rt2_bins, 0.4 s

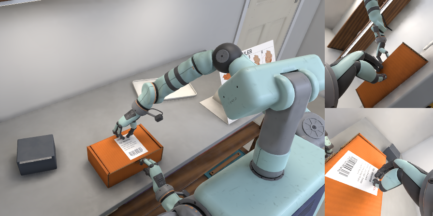R 547 16 887, 0 0 -100, 28 96 0, 8, tips 14 33 101, 17 51 103, 3 56 103. L 410 23 857, 88 -1 -47, -47 0 -88, 16, tips 12 -25 105, 17 -54 105, 4 -54 105. Base. Camera -92 443 1669, 57 -53 -63, -61 -78 10

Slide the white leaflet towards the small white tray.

0 112 129 128 128 128 128 119 128 125 128 128 131 128 128 132 130 132 128 126 128 128 128 204 128 128 128 128 128 128 128 128 128 128 128 128
